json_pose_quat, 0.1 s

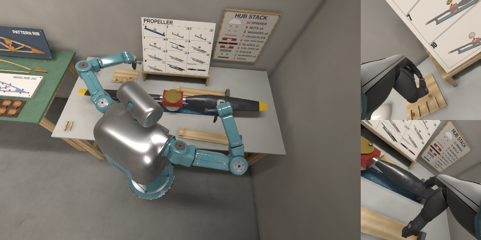R 451 -289 293, 0 0 -100, 97 26 0, 96, tips 15 -22 118, 21 115 118, 4 117 120. L 538 480 161, 0 1 -100, -81 -58 0, 3, tips 18 -34 106, 18 -58 108, 7 -45 63. Base. Camera -155 -367 1199, 42 23 -88, 55 -83 4
{"right": {"position": [0.451, -0.289, 0.293], "rotation": [0.000, -0.609, -0.794, -0.001], "gripper": 0.096, "thumb": [0.015, -0.022, 0.118], "index": [0.021, 0.115, 0.118], "middle": [0.004, 0.117, 0.120]}, "left": {"position": [0.538, 0.480, 0.161], "rotation": [0.004, -0.890, 0.457, 0.003], "gripper": 0.003, "thumb": [0.018, -0.034, 0.106], "index": [0.018, -0.058, 0.108], "middle": [0.007, -0.045, 0.063]}, "base": [0.000, 0.000, 0.000]}

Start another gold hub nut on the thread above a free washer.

{"right": {"rotation": [0.000, -0.608, -0.794, -0.001], "thumb": [0.015, -0.023, 0.118]}, "left": {"position": [0.539, 0.426, 0.171], "rotation": [0.001, -0.903, 0.429, 0.003], "gripper": 0.000, "thumb": [0.018, -0.039, 0.103], "index": [0.020, -0.051, 0.104]}}
